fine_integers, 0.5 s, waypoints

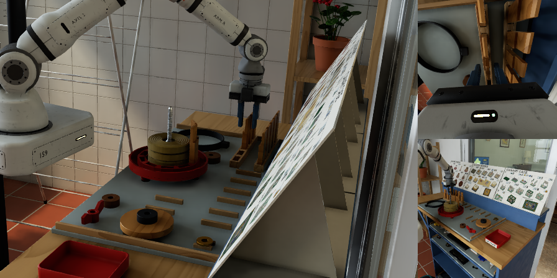R 566 386 108, 1 0 -100, 99 14 1, 30. Base. Camera 1111 -1098 604, -39 86 -33, 90 43 6
56575,38644,10826,20509,23722,122,3004,0,0,0

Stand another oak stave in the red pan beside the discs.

56599,38646,10801,20507,23722,137,4,11,1,0
